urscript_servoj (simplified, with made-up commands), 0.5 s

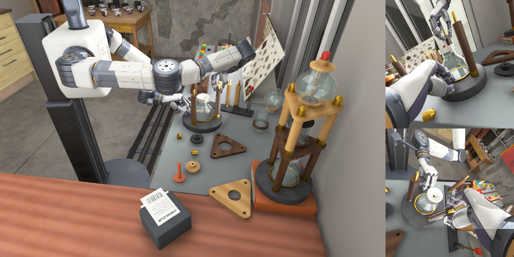R joints 88 15 -77 41 116 -101 -93, 629 -97 188, 0 -1 -100, -56 83 -1, 17, tips 16 30 124, 25 62 125, 7 63 125, -10 41 57, -22 41 52. L joints 45 15 -92 114 -29 -93 101, 480 -66 47, 59 -22 -77, -81 -13 -58, 3, tips 15 -39 124, 24 -56 126, 6 -56 125, -10 -40 66, -22 -39 60. Torso joints 635. Base. Camera 425 -1056 710, 7 79 -61, 100 -9 0
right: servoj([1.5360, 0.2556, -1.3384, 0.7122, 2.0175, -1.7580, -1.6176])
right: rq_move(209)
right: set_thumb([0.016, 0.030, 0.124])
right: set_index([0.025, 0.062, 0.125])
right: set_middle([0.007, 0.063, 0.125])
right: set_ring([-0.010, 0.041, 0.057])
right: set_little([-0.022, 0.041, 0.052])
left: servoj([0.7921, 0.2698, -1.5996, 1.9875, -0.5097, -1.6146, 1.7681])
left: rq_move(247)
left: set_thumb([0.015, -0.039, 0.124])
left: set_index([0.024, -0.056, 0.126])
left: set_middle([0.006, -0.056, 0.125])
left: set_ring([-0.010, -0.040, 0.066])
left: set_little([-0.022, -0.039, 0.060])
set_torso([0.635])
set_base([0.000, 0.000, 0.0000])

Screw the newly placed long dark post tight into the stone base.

right: servoj([1.5590, 0.6178, -1.4613, 1.3866, 1.7975, -1.0767, -0.4277])
right: rq_move(248)
right: set_thumb([0.016, 0.046, 0.119])
right: set_index([0.023, 0.055, 0.123])
right: set_middle([0.006, 0.053, 0.122])
right: set_ring([-0.010, 0.042, 0.056])
right: set_little([-0.022, 0.042, 0.051])
left: servoj([0.7926, 0.2707, -1.5984, 1.9882, -0.5002, -1.6162, 1.7632])
left: rq_move(202)
left: set_thumb([0.012, -0.021, 0.126])
left: set_index([0.024, -0.056, 0.125])
left: set_ring([-0.010, -0.040, 0.065])
left: set_little([-0.021, -0.039, 0.060])
set_torso([0.631])
set_base([0.000, 0.000, 0.0001])
